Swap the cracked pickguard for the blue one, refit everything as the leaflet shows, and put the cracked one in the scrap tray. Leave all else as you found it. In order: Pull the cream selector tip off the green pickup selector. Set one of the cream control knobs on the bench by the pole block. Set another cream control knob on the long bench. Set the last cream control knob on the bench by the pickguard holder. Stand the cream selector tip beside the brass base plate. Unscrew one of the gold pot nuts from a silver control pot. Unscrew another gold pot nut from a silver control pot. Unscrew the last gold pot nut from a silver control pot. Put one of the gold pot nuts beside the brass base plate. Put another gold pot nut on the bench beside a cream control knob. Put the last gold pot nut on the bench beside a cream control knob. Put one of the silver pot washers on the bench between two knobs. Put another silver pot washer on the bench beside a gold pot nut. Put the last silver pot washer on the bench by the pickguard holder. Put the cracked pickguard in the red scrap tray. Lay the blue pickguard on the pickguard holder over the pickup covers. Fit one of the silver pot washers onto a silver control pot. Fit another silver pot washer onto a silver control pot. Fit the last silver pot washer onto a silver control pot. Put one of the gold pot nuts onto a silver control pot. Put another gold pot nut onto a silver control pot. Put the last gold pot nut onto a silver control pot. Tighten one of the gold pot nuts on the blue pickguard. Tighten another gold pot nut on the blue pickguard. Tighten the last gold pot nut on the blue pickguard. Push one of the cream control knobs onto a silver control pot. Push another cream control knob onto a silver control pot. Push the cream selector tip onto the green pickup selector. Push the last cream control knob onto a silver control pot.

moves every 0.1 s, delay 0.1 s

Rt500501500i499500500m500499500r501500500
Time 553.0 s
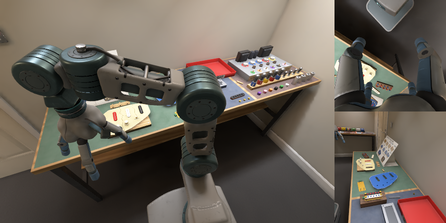C546 R451596312500600500402500478160t500407658i593500658m500593658r407500658e521546312 E487547

R502504509t500512500i488500500m500488500r512500500
R504511523500499500500
R507518536t500511499i489500499m500489499r511500499
R508521542500498500500t500510499i490500499m500490499r510500499
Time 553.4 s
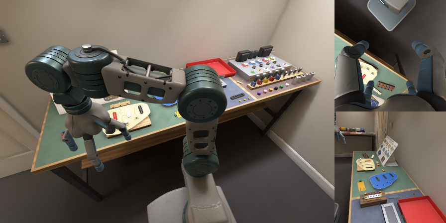C546 R452601321500600500403500477144t500419658i582500658m500582658r418500658e523546313 E487547

R509523546500497500500t500511500i489500500m500489500r511500500
R509523547500497500500t500513500i488500500m500488500r512500500
R509523547500497500500t500513500i488500500m500488500r512500500
R509523547501497500500t500512500i488500500m500488500r512500500
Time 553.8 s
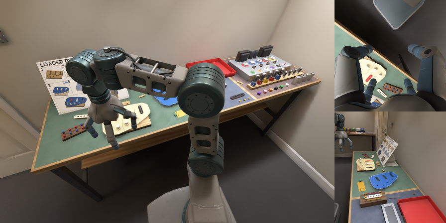C546 R456611341501600499404500472116t500434657i569500658m500569658r431500658e524547318 E487547

R509523547501498501500t500512500i488500500m500488500r512500500
R509523547501498501500t500512500i488500500m500488500r512500500
R509523547501497500500t500511500i488500500m500488500r512500500
R508523547501497500500t500505500i490500500m500490500r510500500
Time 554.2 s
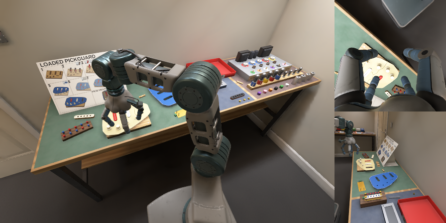C546 R461621361500600499405500468088t500448657i555500658m500555658r445500658e522550325 E487547

R508523546501497500500t500503500i495500500m500495500r505500500
R508523546t500502500
R507521542501498500500t500510499i488500498m500488498r512500498
R506517534t500501500i497500500m500497500r503500500
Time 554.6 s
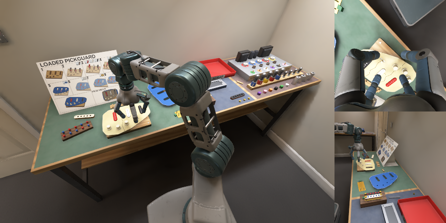C546 R464631381501600499406500465077t500453657i549500657m500549657r451500657e518555334 E487547

R504510522i499500500m500499500r501500500
R501504509i504500501m500504501r496500501
Rr497500500
hold
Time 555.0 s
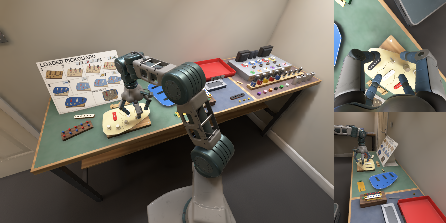C546 R465634387500600500407500464076t500452657i548500658m500548658r452500658e517557338 E487547

Ri501500500m500501500
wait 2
Rt500507500i492500500m500492500r507500500
R498501499t500512500i488500500m500488500r512500500
R497503498t500512500i487500500m500487500r512500500
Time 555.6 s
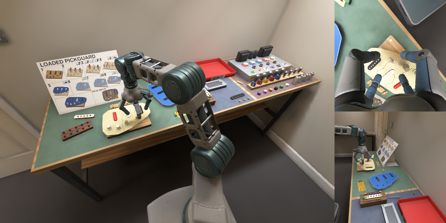C546 R465634387500600500407501464071t500455657i545500658m500545658r454500657e517557337 E487547

R496503498t500512500i487500500m500487500r512500500
R496503499t500511500i488500500m500488500r512500500
R496503499t500505498i491500497m500491497r508500498
R497504499t500520491i470500485m500470485r530500486
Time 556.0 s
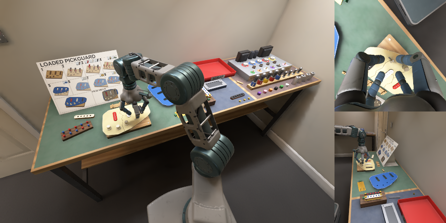C546 R464635386501600500407501464044t500469658i532500658m500532658r467500657e516557338 E487547

R498505499t500505498i492500497m500492497r507500497
R499505499t500517493i475500487m500475487r525500487
R500505499t500491505i512500507m500512507r489500507
R501505500t500505498i491500497m500491497r510500497
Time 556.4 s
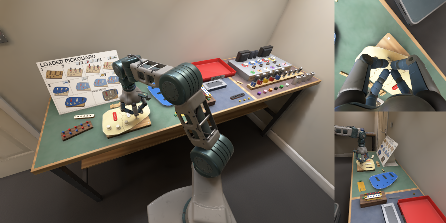C546 R463637385500600500407501464007t500484652i511500649m500511649r488500649e515558338 E487547

R500506500t500489506i516500508m500515508r485500508
R500506500m500511505
R500505500
R500504500t500497501
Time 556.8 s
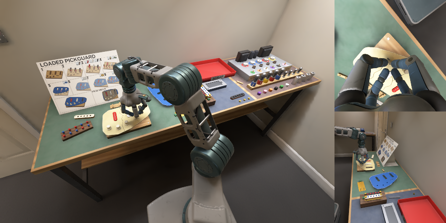C546 R463640385501600500407501464028t500475657i523500657m500522656r477500656e515558338 E487547

R500505500
R500505500
R500505500m500501500
R501505500
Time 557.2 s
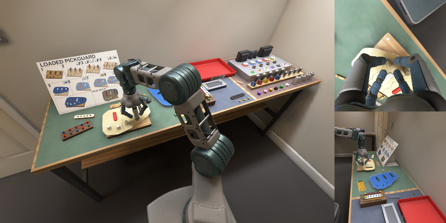C546 R463642385500600500407501464033t500474657i527500658m500526658r474500658e514558338 E487547

R501505500
R500505500
R499506500
R500506500
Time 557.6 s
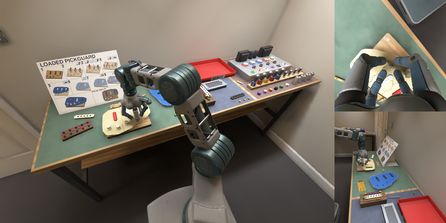C546 R463644385500600500407501464034t500473657i527500658m500526658r474500658e514559339 E487547

R500505500
R500504500
R500505500
R500505500
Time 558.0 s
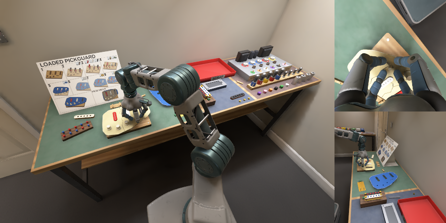C546 R463647385501600500407501464034t500473657i527500658m500526658r474500658e514559339 E487547

R500500500
hold
hold
hold
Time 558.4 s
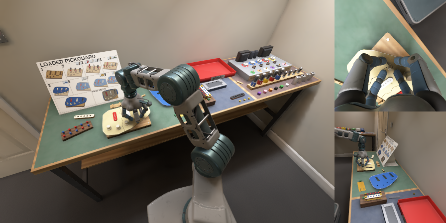C546 R463647385500600500407501464034t500473657i527500658m500526657r473500658e513559339 E487547

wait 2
R501498500
R501496501
R501496501
hold
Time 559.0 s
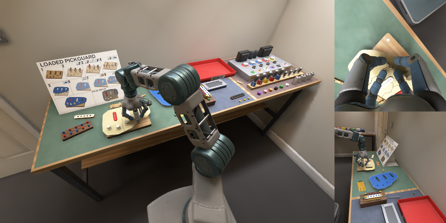C546 R463646386500600500407501464034t500473657i527500658m500526657r473500658e514559339 E487547

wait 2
Rt500505500i494500500m500495500r505500500
R499500499
Rt500505500i494500500m500495500r505500500
Rt500505500i494500500m500495500r505500500
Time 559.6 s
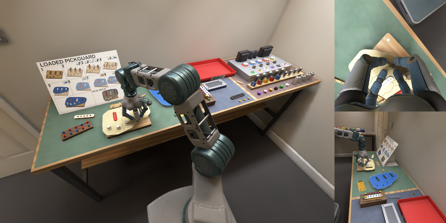C546 R463645385500600500407501464026t500478657i522500658m500523657r477500658e514559339 E487547

Rt500505500i494500500m500495500r505500500
Rt500505500i494500500m500495500r505500500
Rt500505500i494500500m500495500r506500500
Rt500505500i494500500m500495500r506500500
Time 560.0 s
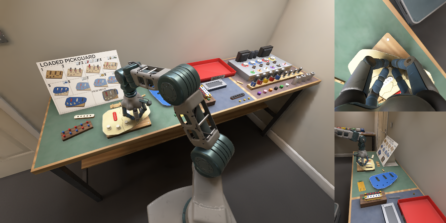C546 R463645385500600500407501464015t500483658i516500658m500517658r482500658e514559339 E487547

Rt500505500i494500500m500495500r506500500
Rt500505500i494500500m500495500r506500500
Rt500501500i497500499m500499500r502500499
Rt500510494i484500490m500486492r515500491
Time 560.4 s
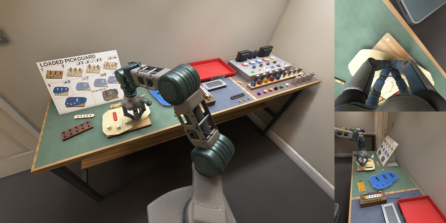C546 R463645386500600500407501464007t500487659i512500659m500514658r486500659e514559339 E487547

Rt500518488i471500480m500473482r528500481
Rt500524483i463500471m500465473r537500472
hold
Rt500521486i466500473
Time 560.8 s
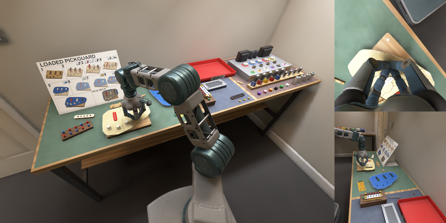C546 R463646385501600500407501464003t500490656i510500657m500512657r487500658e514559339 E487547

Rr536500473
hold
hold
R500500500
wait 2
R500500500
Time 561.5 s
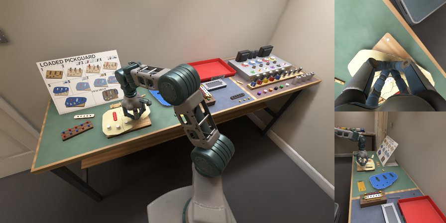C546 R463646385500600500407501464003t500490656i509500657m500512657r487500658e514559339 E487547

Rt500520487i467501474m499465473r536501472
hold
hold
Rt500519489i506500500r494500500
hold
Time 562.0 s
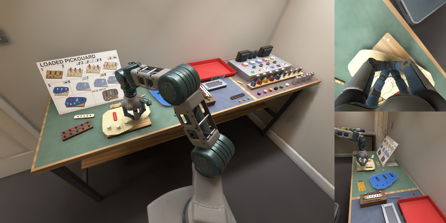C546 R463646385500600500407501464003t500490656i510500657m500512657r487500658e514559339 E487547

Ri506500500r494500500
Ri506500500r494500500
Ri506500500r494500500
Ri506500499r494500499
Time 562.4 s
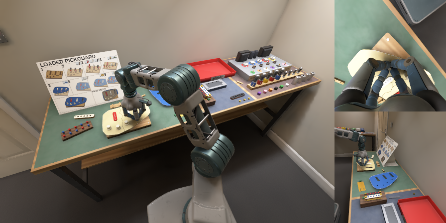C546 R463646385500600500407501464003t500489657i517500657m500511657r479500658e514559339 E487547

Ri506500499m500467474r494500499
hold
hold
hold
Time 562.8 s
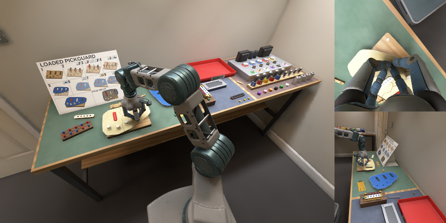C546 R463646385500600500407501464003t500489657i523500656m500511656r474500657e514559339 E487547

hold
Ri509500501r492500500
hold
Ri509500501r491500500
Ri509500501r490500501
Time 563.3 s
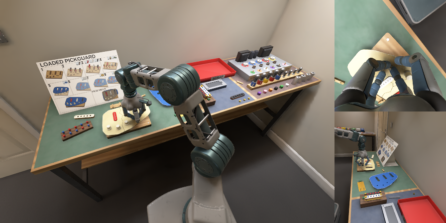C546 R463646385500600500407501464003t500489657i531500657m500511656r466500657e514559339 E487547

Ri510500501r490500501
Ri510500500r489500500
Ri510500500r492500500
hold
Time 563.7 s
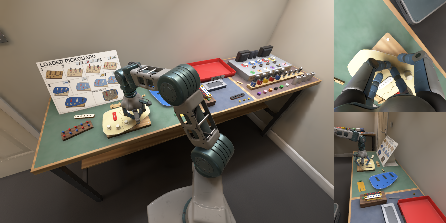C546 R463646385500600500407501464003t500489657i542500657m500511656r455500657e514559339 E487547

hold
hold
R500500501494500499500i502500500
R499500501489500497500
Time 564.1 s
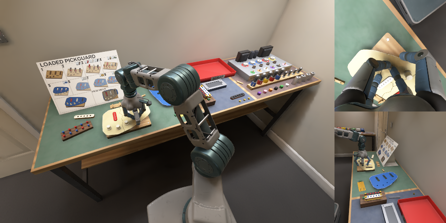C546 R463646386501600497407500464003t500489657i546500657m500511656r453500657e513560341 E487547

R499500501489499496500
R500500500491499497500
R500501500492500497500
R500502499492500497500r500500501
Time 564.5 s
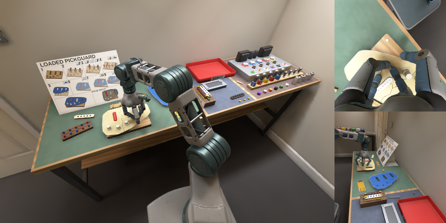C546 R462645386505599484407499464003t500489657i547500657m500511656r453500657e508564347 E487547

R501503499491500497500
R501504498491500496500
R501505498493500497500
hold
